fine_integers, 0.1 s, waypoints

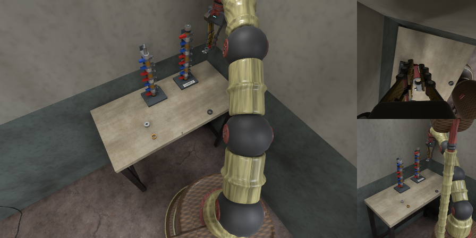R 781 -193 931, -2 6 -100, -84 -54 -1, 13. Base. Camera 46 172 1498, 50 -13 -85, -25 -97 0
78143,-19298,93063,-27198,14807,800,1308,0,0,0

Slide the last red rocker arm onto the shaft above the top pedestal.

69083,-13414,103223,-31047,2158,2153,702,55,-56,1
